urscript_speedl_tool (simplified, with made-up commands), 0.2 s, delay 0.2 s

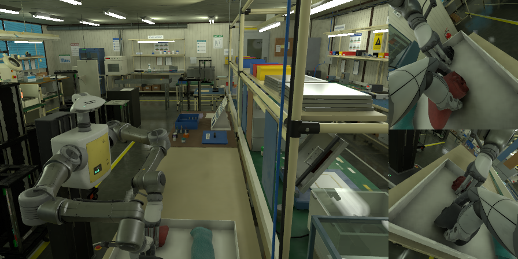R -195 735 857, 1 100 0, 15 0 99, 64, tips 12 11 134, 25 91 136, 7 91 136, -12 88 133. L -183 736 1009, 0 100 1, -2 -1 100, 63, tips 12 -12 135, 25 -91 137, 7 -91 137, -12 -88 133. Base. Camera 1560, 0 27 96, 100 1 0

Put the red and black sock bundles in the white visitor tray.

right: speedl(in_tool([0.012, -0.014, -0.147, 0.00, 0.00, 0.00]), a=5)
right: rq_move(50)
right: set_thumb([0.000, 0.000, 0.000])
right: set_index([0.000, 0.000, 0.000])
right: set_middle([0.000, 0.000, 0.000])
right: set_ring([0.000, 0.010, -0.002])
left: speedl(in_tool([0.014, 0.016, -0.149, 0.00, 0.00, 0.00]), a=5)
left: rq_move(52)
left: set_thumb([0.000, 0.000, 0.000])
left: set_index([0.000, 0.000, 0.000])
left: set_middle([0.000, 0.000, 0.000])
left: set_ring([0.000, 0.000, 0.000])
set_base([0.000, 0.000, 0.00])
